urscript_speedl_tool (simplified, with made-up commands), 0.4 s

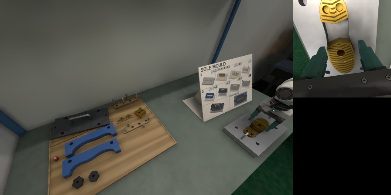R 556 477 341, 0 100 0, -50 0 86, 64. Base. Head -35 42. Camera 541, 0 67 74, 100 0 0

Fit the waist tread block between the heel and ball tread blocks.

speedl(in_tool([0.166, 0.139, -0.031, -0.01, -0.01, -0.76]), a=5)
rq_move(82)
set_base([0.000, 0.000, 0.000])
set_head([0.00, 0.00])
